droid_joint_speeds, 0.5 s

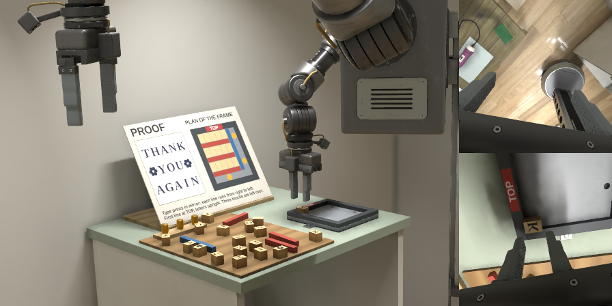R joints 78 74 -122 112 -49 -19 -120, 325 -488 72, 1 0 -100, -88 47 -1, 31. L joints -27 135 24 104 -68 35 131, 460 468 457, 0 0 -100, 0 -100 0, 110. Torso joints 905. Camera -31 1496 621, 26 -94 -21, -97 -26 -4

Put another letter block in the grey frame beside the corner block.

[0.05, -0.59, 0.03, 0.11, -0.16, -0.10, -0.60, 0.66, 0.01, -0.01, 0.00, 0.02, -0.01, 0.00, 0.01, 0.00, 0.000]
